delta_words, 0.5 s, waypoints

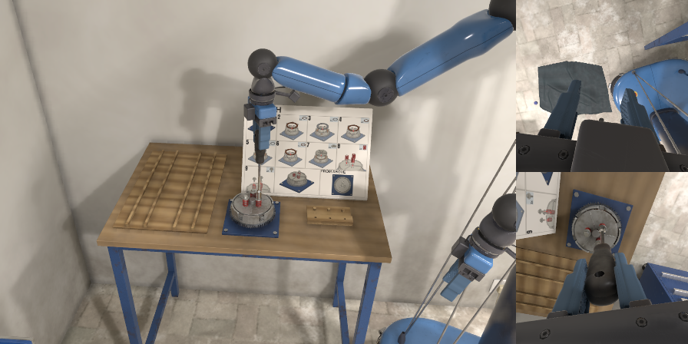R 15 633 1100, 0 100 0, 35 0 -94, 31. L 436 776 707, -34 94 -1, 42 16 89, 50. Base. Camera 920, 1 56 83, 100 -1 0

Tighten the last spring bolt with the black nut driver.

R left 1 up 1 near 6 cw 66 close 9 L right 1 B500500500
